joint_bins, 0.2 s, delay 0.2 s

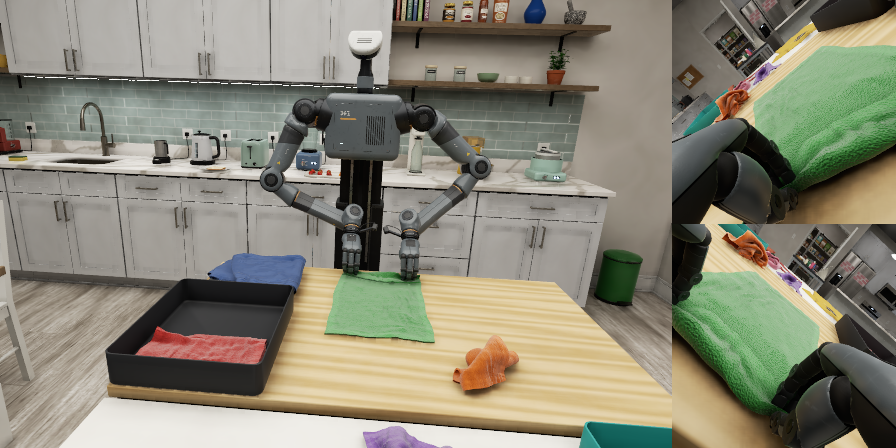R joints 12 31 -91 98 -38 -75 106, 312 -2 798, 17 0 -99, 99 2 17, 2, tips 18 41 122, 25 59 124, 6 60 124, -13 56 121. L joints -4 57 -72 107 -47 -52 110, 334 182 798, 19 1 -98, -98 -1 -19, 2, tips 18 -41 122, 25 -59 124, 6 -59 124, -13 -56 121. Torso joints 800. Base. Camera 1736 33 1388, -96 -7 -28, -8 100 3

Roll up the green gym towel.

129 131 133 140 140 126 116 0 129 129 128 128 128 128 128 128 128 128 128 128 130 134 129 141 146 126 116 0 128 128 128 128 128 128 128 128 128 128 128 128 128 128 128 128
